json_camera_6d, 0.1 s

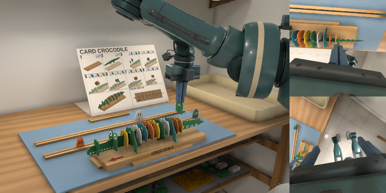R 518 -155 1005, -4 95 31, 97 11 -21, 110. L 122 9 998, -6 95 32, 90 -9 42, 2. Base. Camera 469, 4 -95 -31
{"right": {"position": [0.518, -0.155, 1.005], "rotation": [0.237, -0.290, 0.927, 0.970, 0.115, -0.212], "gripper": 0.110}, "left": {"position": [0.122, 0.009, 0.998], "rotation": [-0.427, -0.309, 0.850, 0.903, -0.088, 0.421], "gripper": 0.002}, "base": [0.000, 0.000, 0.000]}

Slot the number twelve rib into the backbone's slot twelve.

{"right": {"position": [0.517, -0.155, 1.005], "rotation": [0.237, -0.290, 0.927, 0.970, 0.115, -0.212], "gripper": 0.110}, "left": {"position": [0.134, 0.025, 1.003], "rotation": [-0.561, -0.288, 0.776, 0.826, -0.141, 0.545], "gripper": 0.000}, "base": [0.000, 0.000, 0.000]}
